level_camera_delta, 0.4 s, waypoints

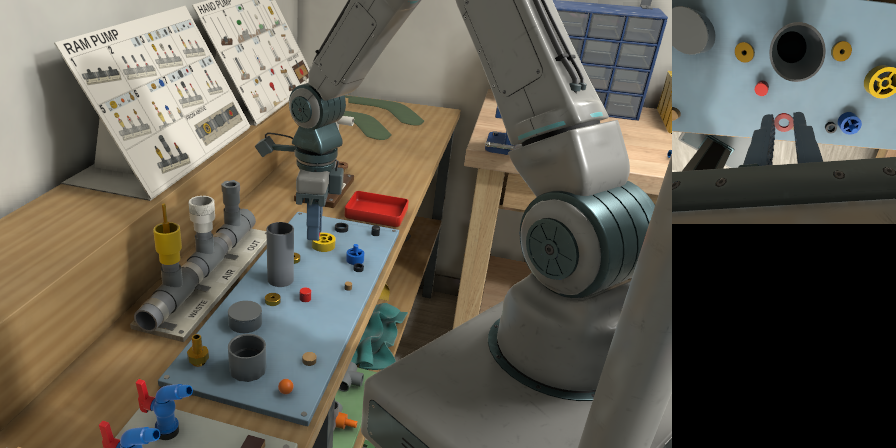R -19 517 930, 0 100 0, 12 0 99, 19. Base. Camera 1433, 2 48 88, 100 -4 0

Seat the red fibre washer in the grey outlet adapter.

R393459603499505499481 B500500500
